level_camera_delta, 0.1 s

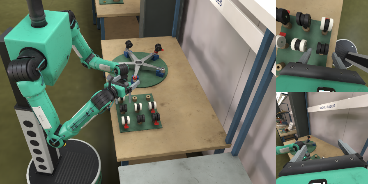R -23 895 1108, 57 7 82, 81 -19 -55, 110. L -54 1225 1300, 7 93 -35, -99 1 -17, 72. Base. Camera 1329, 2 66 75, 100 -3 0

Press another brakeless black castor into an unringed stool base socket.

R500500500500500500500 L500518494500500500500 B500500500
